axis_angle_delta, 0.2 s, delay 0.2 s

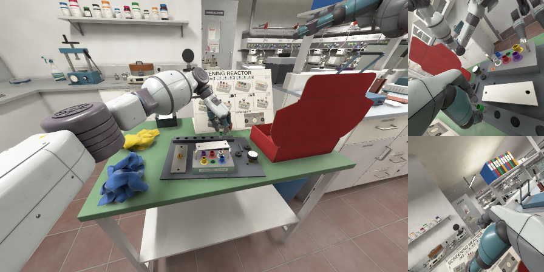R 650 -362 452, 78 57 -26, 62 -75 24, 119, tips 21 -14 152, 30 130 154, 6 130 155. L 817 -207 72, 9 -21 -97, 80 59 -5, 12, tips 21 -35 153, 23 -81 155, 9 -55 93. Camera 264 -17 403, 83 -16 -54, -19 -98 0

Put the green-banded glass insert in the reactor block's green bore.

right position: 0.0 0.0 0.0
left position: 0.1 -0.1 -1.2; rotation: 0.88 -0.47 0.07 0.2; gripper: 1.2; thumb: 0.0 0.0 0.0; index: 0.0 0.0 0.0; middle: 0.0 0.0 -0.1
